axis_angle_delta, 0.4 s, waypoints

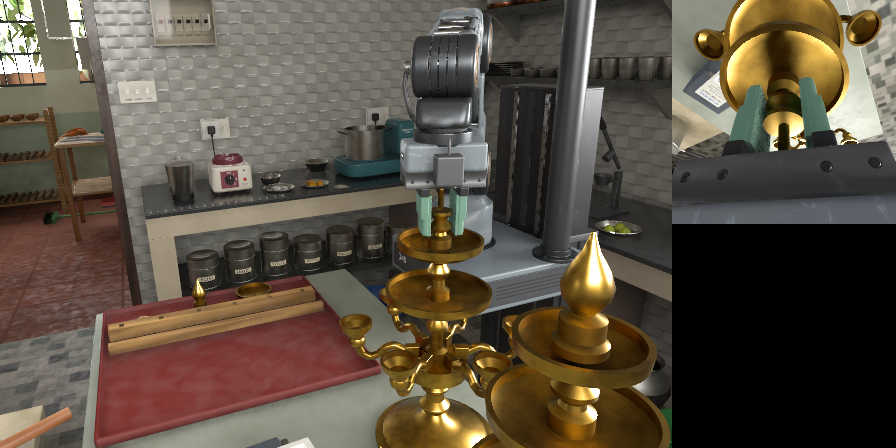R 379 409 325, 0 0 -100, -93 37 0, 28. Base. Camera 727 946 528, -34 -89 -31, -93 37 -3

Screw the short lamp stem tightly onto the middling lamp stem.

position: 0.0 0.1 0.0; rotation: 0.01 -0.01 1.00 28.2; gripper: 3.8
base: 0.0 0.0 0.0
